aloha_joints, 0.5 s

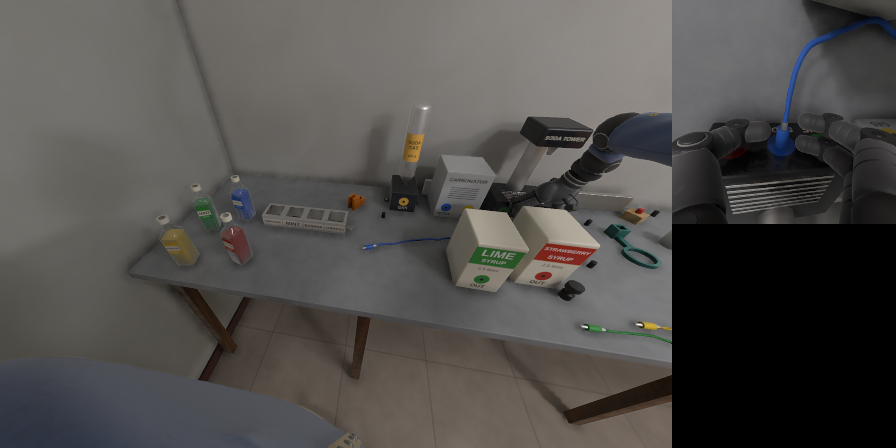R joints 105 18 -122 57 -57 33 19, 1053 -140 47, 11 25 -96, -48 86 17, 30, tips 0 -27 159, 15 25 160, -15 25 160. Torso joints 563. Base. Head 35 40. Camera 127 45 568, 62 45 -65, 58 -81 -1
[1.839, 0.319, -2.132, 1.003, -1.003, 0.575, 0.335, 0.20, 0.000, -0.027, 0.159, 0.015, 0.025, 0.160, -0.015, 0.025, 0.160, 0.563, 0.000, 0.000, 0.000, 0.619, 0.700]

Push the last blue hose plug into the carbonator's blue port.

[1.869, 0.352, -2.111, 1.077, -1.020, 0.550, 0.359, 0.20, 0.000, -0.027, 0.159, 0.015, 0.025, 0.160, -0.015, 0.026, 0.160, 0.563, 0.000, 0.000, 0.000, 0.618, 0.700]
